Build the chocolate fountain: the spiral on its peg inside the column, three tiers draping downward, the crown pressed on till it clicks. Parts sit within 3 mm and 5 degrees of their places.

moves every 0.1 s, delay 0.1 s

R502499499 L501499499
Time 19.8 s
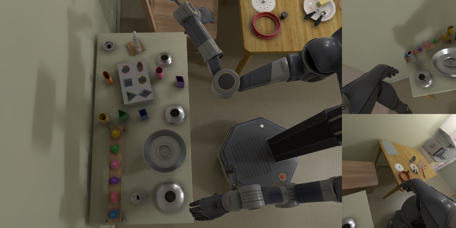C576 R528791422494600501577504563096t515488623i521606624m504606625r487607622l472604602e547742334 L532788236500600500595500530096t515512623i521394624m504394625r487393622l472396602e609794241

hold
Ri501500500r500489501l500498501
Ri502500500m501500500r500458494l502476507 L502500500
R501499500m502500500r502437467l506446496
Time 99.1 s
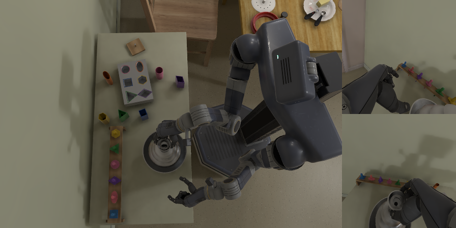C576 R492805292491590458402500522027t516518624i516574625m506545562r490543556l478541551e564824319 L504825248431557545555500583051t515498625i515408625m506457574r490460566l479461560e595855280

R501508501
R501507501
R501508502
R501511501
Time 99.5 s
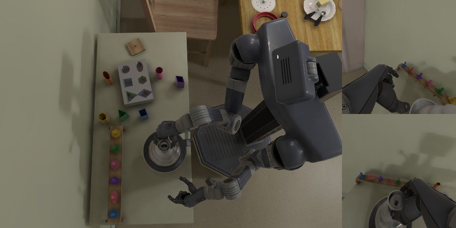C576 R492808292490590458402499522027t516518624i516574625m506545562r490543556l478541551e565827321 L505825248431557545555500583051t515498625i515408625m506457574r490460566l479461560e595855280

R501512501
R500512501
hold
hold
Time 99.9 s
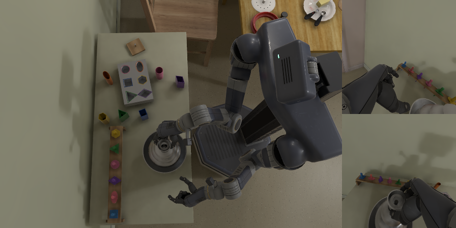C576 R492809293489590457402499521027t518518624i517574625m506545562r490543556l478541551e565828322 L505825248431557545555500583051t515498625i515408625m506457574r490460566l479461560e595855280

hold
R500514500
R500515500
R500515500
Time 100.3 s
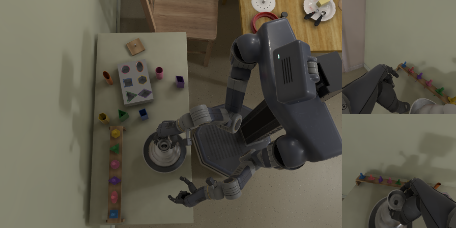C576 R492809293489590457402498522027t518518624i517574625m506545562r490543556l478541551e565828322 L505825248431557545555500583051t515498625i515408625m506457574r490460566l479461560e595855280

hold
R500515500
hold
R500513501t499524495i501476494
R500506501501500499500t499508499i500491499
R500499502500500500500t500499500i500501500
R501498502t500498500i500502500
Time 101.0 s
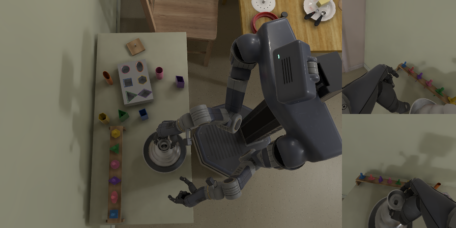C576 R492809293489590457402498521028t519517624i517574625m506545562r490543556l478541551e565828322 L505825248431557545555500583051t515498625i515408625m506457574r490460566l479461560e595855280

R501497502t500498500i500503500
R502491504t500497500i500504500
R503484509499500501500t498488500i499512500m500499505r500498503l500499502
R505478520497500501500t497482500i499519500m500498507l500498506
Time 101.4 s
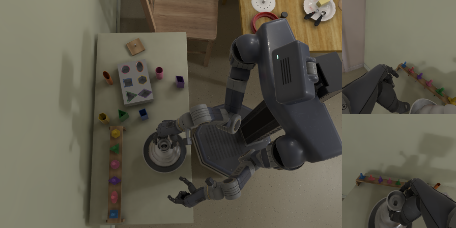C576 R492807293489590457402498521033t519514624i517578625m506545562r490543556l478541551e565827321 L504825248431557545555500583051t515498625i515408625m506457574r490460566l479461560e595855280

R507477531494500501500t497486500i499515500m500499508r500498507
R509484541491500501500m500500506r500500504l500500502
R510493548490500502500m500500505r500500503l501500502e499498498
R511500547491500502500r500500502l501499502e504497497
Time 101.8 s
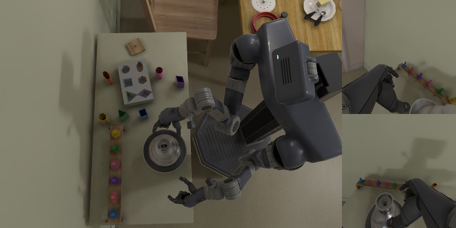C576 R494798305488585449402499522058t516497624i516596626m506543571r490541562l478540557e562824319 L505825248431557545555500583051t515498625i515408625m506457574r490460566l479461560e595855280

R510503540493500501500l501499503e499497498
R507502530496500500500r500500502
R504502520r500500502
R502501510500500500500
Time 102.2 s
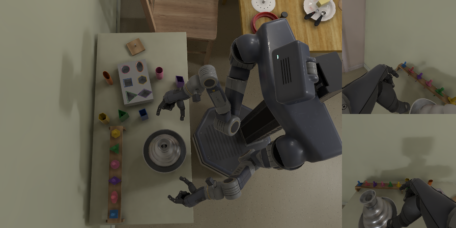C576 R498798322486579440402499522059t515496624i516597626m506543574r490541565l479539559e561822318 L505825248431557545555500583051t515498625i515408625m506457574r490460566l479461560e595855280

hold
hold
hold
hold
R501500501
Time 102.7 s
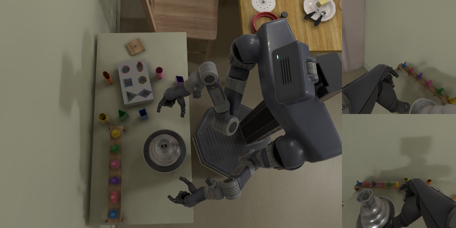C576 R499799325486579440402499522059t515496624i516597626m506543574r490541566l479539560e560822318 L504825248431557545555500583051t515498625i515408625m506457574r490460566l479461560e595855280

hold
R501500500
hold
R501500501
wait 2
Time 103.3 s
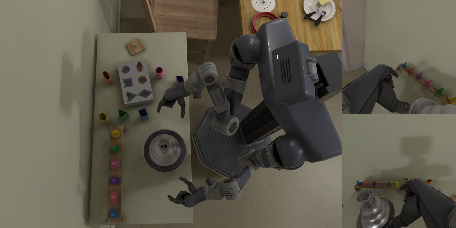C576 R499799325486579440402499522059t515496624i516597626m506543574r490541566l479539560e560822318 L504825248431557545555500583051t515498625i515408625m506457574r490460566l479461560e595855280

hold
hold
hold
hold
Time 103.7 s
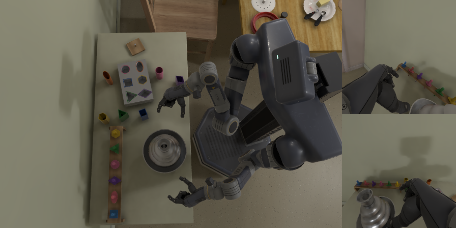C576 R499799325486579440402499522059t515496624i516597626m506543574r490541566l479539560e560822318 L504825248431557545555500583051t515498625i515408625m506457574r490460566l479461560e595855280

hold
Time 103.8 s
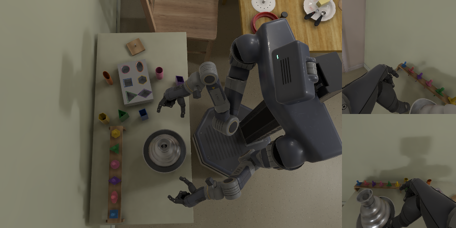C576 R499799325486579440402499522059t515496624i516597626m506543574r490541566l479539560e560822318 L504825248431557545555500583051t515498625i515408625m506457574r490460566l479461560e595855280

hold
hold
hold
hold
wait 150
done
